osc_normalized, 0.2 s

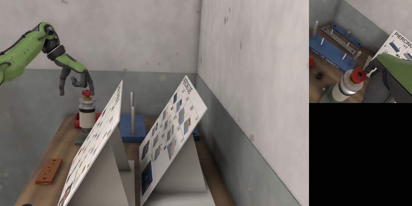R 444 -359 186, 0 0 -100, 63 -77 0, 58, tips 15 -1 125, 15 102 124, 6 43 74, -10 40 66. Base. Camera -558 -1368 518, 80 54 -25, 57 -82 3

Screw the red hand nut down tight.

[-0.049, 0.044, 0.002, -0.004, -0.003, 0.034, -0.11, 0.000, 0.000, 0.000, -0.005, -0.008, 0.002, 0.000, 0.000, 0.000, 0.000, 0.000, 0.000, 0.000, 0.000, 0.000]
